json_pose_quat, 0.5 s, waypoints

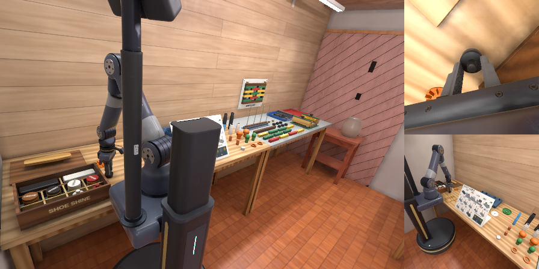R 375 112 34, 0 0 -100, -83 55 0, 32. Base. Camera -592 360 688, 69 -61 -39, -62 -78 12
{"arm": {"position": [0.375, 0.112, 0.034], "rotation": [0.000, -0.472, 0.882, 0.001], "gripper": 0.032}, "base": [0.000, 0.000, 0.000]}

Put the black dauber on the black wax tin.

{"arm": {"gripper": 0.010}}
